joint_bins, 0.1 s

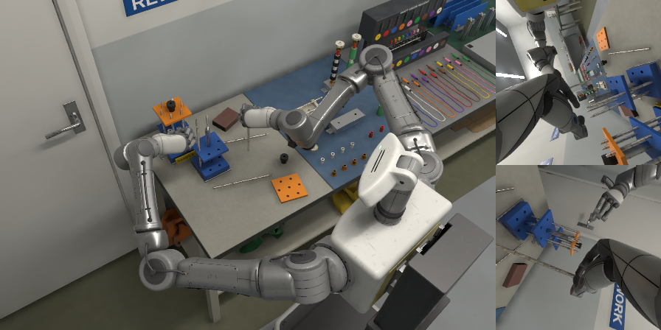R joints 95 53 -93 132 16 -81 32, 650 -77 282, 80 -46 -38, 49 87 -1, 0, tips 18 43 123, 19 60 124, 7 48 68, -11 47 61. L joints 56 48 -22 86 124 -71 -126, 732 140 260, 62 -71 -34, 75 66 -1, 8, tips 17 -33 122, 18 -69 124, 7 -46 80, -11 -43 71. Torso joints 638. Base. Camera -166 670 1362, 46 -42 -78, -67 -75 1

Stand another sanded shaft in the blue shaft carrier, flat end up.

133 132 132 122 134 149 118 0 128 128 128 128 128 128 128 128 128 128 128 128 128 128 128 128 128 128 128 21 128 128 128 128 128 128 128 128 128 128 128 128 128 128 128 128
